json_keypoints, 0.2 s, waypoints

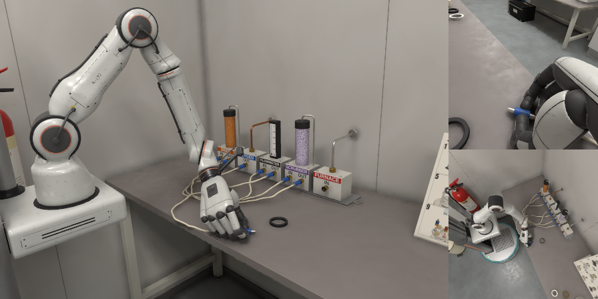R 453 -300 -3, 33 -36 -87, -73 -68 0, 0, tips 25 52 153, 27 81 155, 9 62 97, -14 57 86, -30 57 78. Base. Camera -185 -1019 549, 60 75 -29, 77 -64 -5
{"arm": {"points": [413.6, -257.2, 101.7, 460.7, -293.1, -3.1, 446.1, -306.8, -3.1], "thumb": [25.3, 52.1, 153.0], "index": [27.1, 81.0, 155.2], "middle": [9.4, 62.3, 97.1], "ring": [-13.6, 57.2, 86.3], "little": [-29.9, 56.8, 78.1]}, "base": [0.0, 0.0, 0.000]}

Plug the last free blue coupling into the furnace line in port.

{"arm": {"points": [413.5, -257.7, 101.8, 460.8, -292.7, -3.2, 445.8, -307.0, -3.2], "thumb": [28.5, 76.9, 139.9], "index": [30.3, 58.8, 141.4], "middle": [9.4, 62.3, 94.3], "ring": [-14.2, 58.2, 83.5], "little": [-29.4, 57.7, 76.0]}, "base": [0.4, -0.4, 0.000]}
